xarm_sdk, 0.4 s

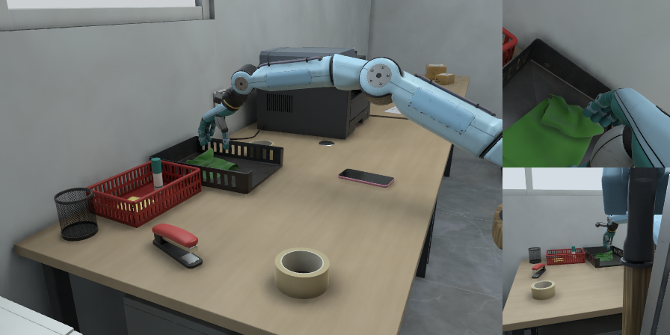R 1137 -102 87, 1 0 -100, 100 -8 1, 70, tips 15 4 125, 21 89 126, 4 89 125, -12 89 121, -28 91 108. Camera 422 1000 483, 44 -83 -35, -89 -46 -2
arm.set_servo_cartesian([1137.3, -102.2, 86.5, 179.2, 0.0, 85.1])
arm.set_gripper_position(620)
arm.move_thumb(14.8, 4.3, 124.9)
arm.move_index(20.7, 89.4, 125.8)
arm.move_middle(4.2, 89.4, 125.3)
arm.move_ring(-12.4, 89.4, 121.3)
arm.move_little(-27.6, 91.1, 108.1)

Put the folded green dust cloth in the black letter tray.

arm.set_servo_cartesian([1142.6, -101.3, 76.7, 177.4, 0.0, 86.2])
arm.set_gripper_position(528)
arm.move_thumb(14.8, 10.8, 124.9)
arm.move_index(20.7, 82.1, 125.8)
arm.move_middle(4.3, 83.3, 125.3)
arm.move_ring(-12.4, 83.3, 121.3)
arm.move_little(-27.7, 83.6, 109.1)
